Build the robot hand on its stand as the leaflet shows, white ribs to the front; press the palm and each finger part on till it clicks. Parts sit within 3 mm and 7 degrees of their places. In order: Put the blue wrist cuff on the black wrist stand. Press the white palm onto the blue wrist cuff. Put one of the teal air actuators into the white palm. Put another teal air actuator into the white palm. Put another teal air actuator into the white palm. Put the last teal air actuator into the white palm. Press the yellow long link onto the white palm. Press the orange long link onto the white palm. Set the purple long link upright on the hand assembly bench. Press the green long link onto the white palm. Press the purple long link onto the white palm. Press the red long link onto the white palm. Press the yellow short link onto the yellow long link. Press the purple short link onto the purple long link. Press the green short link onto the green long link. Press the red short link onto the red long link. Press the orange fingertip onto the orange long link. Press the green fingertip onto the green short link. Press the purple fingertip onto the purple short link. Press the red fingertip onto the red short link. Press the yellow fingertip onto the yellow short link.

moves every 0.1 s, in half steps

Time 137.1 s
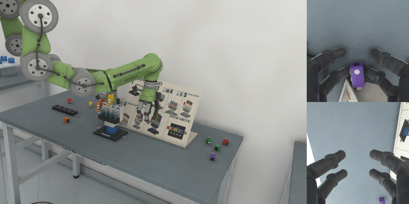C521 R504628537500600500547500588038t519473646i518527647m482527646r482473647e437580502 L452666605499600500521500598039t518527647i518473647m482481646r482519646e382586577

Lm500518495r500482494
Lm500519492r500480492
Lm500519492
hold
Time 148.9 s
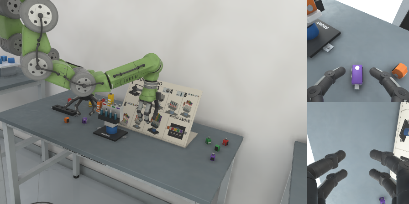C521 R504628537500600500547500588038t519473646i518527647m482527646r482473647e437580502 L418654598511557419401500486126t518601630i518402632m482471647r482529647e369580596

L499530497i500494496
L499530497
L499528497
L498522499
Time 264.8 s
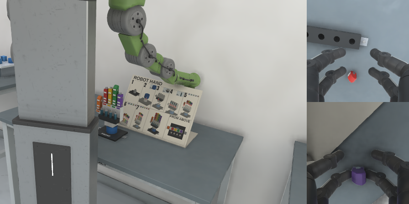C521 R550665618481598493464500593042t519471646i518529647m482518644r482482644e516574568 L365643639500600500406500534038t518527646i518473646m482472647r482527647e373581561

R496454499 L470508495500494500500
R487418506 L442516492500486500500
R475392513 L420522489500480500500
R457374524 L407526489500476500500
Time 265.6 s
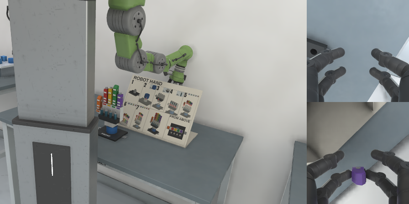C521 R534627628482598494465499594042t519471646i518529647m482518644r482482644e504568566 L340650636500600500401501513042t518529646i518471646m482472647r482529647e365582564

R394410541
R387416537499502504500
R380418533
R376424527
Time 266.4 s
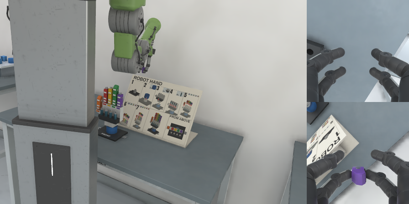C521 R485596639481598495467499594042t519471646i518529647m482518644r482482644e484557569 L339650636500600500401500513042t518529646i518471646m482472647r482529647e365582563

R387470493
R421490491
R454506493
R481510494
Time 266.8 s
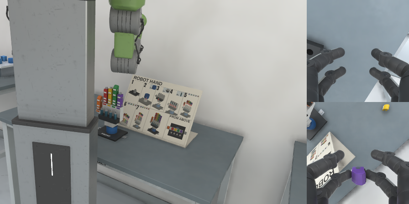C521 R468594638481598494467499594042t519471646i518529647m482518644r482482644e477556568 L339650636500600500401500513042t518529646i518471646m482472647r482529647e365582563

hold
hold
Re499466489
Re499466489
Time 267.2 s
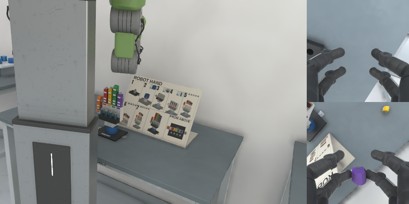C521 R467594638480598494467499594042t519471646i518529647m482518644r482482644e477557568 L339650636500600500401500513042t518529646i518471646m482472647r482529647e365582563

R501498498e499466489
Re499500502
hold
B499502498
B497507490
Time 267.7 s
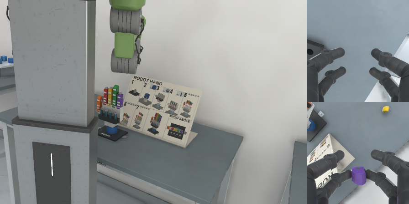C521 R467594638480598494467499594042t519471646i518529647m482518644r482482644e477557568 L339650636500600500401500513042t518529646i518471646m482472647r482529647e365582563

B493514478
B490523466
B486530456
B483537445
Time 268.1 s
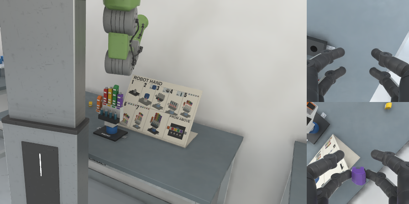C521 R471594631480598496476499597042t519471646i518529647m482518644r482482644e474557560 L343650640499600500402499522042t518529646i518471646m482472647r482529647e362582565

B481543436
B480549429
B478552424
B477555420
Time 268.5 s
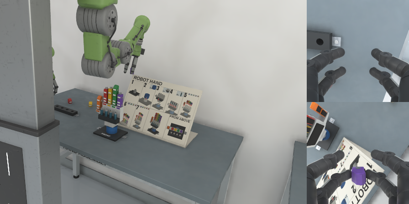C521 R474594614479598500495499600042t519471646i518529647m482518644r482482644e464557544 L350650648500600500408500540042t518529646i518471646m482472647r482529647e355582571

B477557417
B477558416
B477556418
B478554421
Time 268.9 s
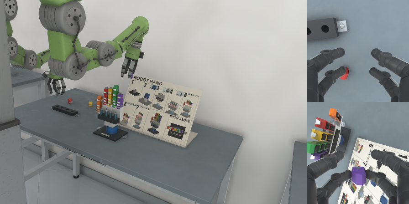C521 R473594593480598505519499598042t519471646i518529647m482518644r482482644e447557527 L362650655500600500421500561042t518529646i518471646m482472647r482529647e348582579

B479551425
B480546431
B482541440
L501498496 B485534449
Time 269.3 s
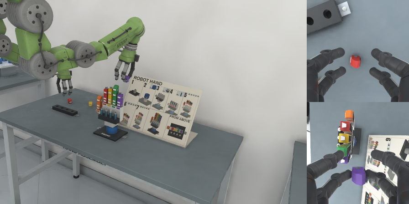C521 R469594576482598509538499593042t519471646i518529647m482518644r482482644e431557517 L372650659500600500434500575042t518529646i518471646m482472647r482529647e344582587

B487528459
B490520470
B494512482
hold
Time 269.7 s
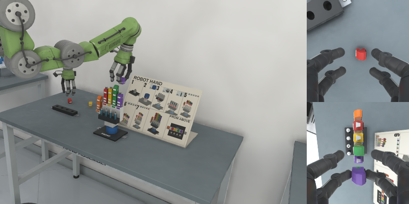C521 R466594568482598510546499589042t519471646i518529647m482518644r482482644e423557513 L377650660500600500441500581042t518529646i518471646m482472647r482529647e342582591

hold
hold
hold
hold
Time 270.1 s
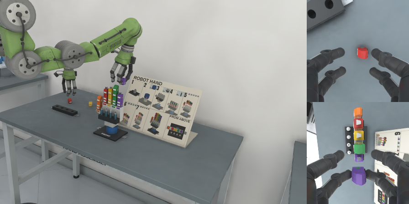C521 R467595568482598510546499589042t519471646i518529647m482518644r482482644e423557512 L378650659500600500442500581042t518529646i518471646m482472647r482529647e342582591

R494496498501500498500
hold
hold
hold
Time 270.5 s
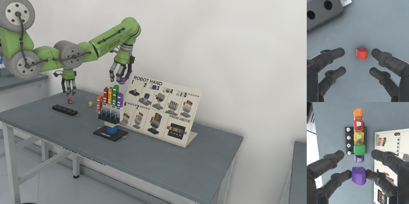C521 R466594568483598510546499589042t519471646i518529647m482518644r482482644e422557512 L377650660500600500442500581042t518529646i518471646m482472647r482529647e342582591

R494514504
R486530510500498500500e494520504
R487544508e491522501
R493544502e494522498
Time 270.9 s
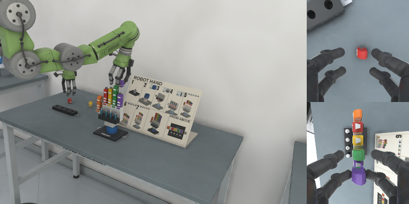C521 R465599570483598510545499589042t519471646i518529647m482518644r482482644e421560513 L378650660500600500442500581042t518529646i518471646m482472647r482529647e342582591

R498530499502500501500
R501510498
hold
hold
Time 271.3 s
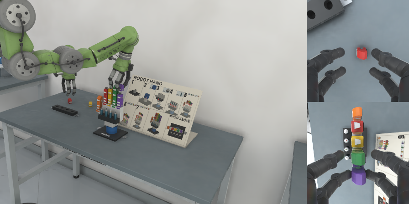C521 R465604570482598511546498589042t519471646i518529647m482518644r482482644e421562512 L378650660500600500442500581042t518529646i518471646m482472647r482529647e342583591

hold
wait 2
R499500496
hold
hold
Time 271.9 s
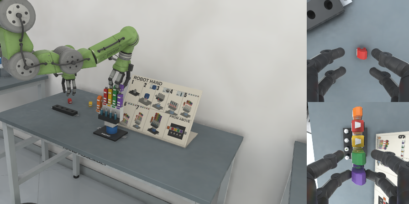C521 R465604569482598511546498589042t519471646i518529647m482518644r482482644e421563512 L378650660500600500442500581042t518529646i518471646m482472647r482529647e342583591

hold
R497502497498500499500 L492512499
R496504499495498496500 L487530500500498500500
R496508499 L483552501
R498510499e499494502 L482562503500498500500
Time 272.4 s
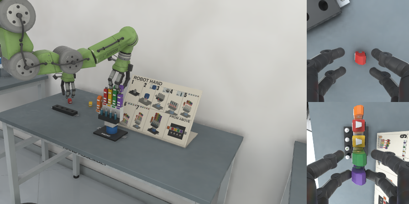C521 R465605569484598508545500589042t519471646i518529647m482518644r482482644e421563513 L376656660500600500441500581042t518529646i518471646m482472647r482529647e342585591

R499512497 L487558500
R499510497 L496542499
R499512497 L499520497
R499516496 L499506496
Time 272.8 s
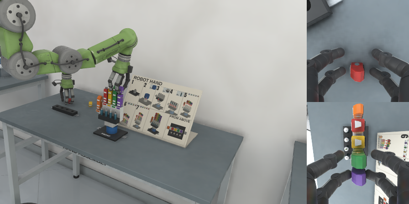C521 R465607570484598508545500589042t519471646i518529647m482518644r482482644e420563512 L374665660500600499440500580042t518529646i518471646m482472647r482529647e342587592

R499518496
R499520496
R499522496
R499524496
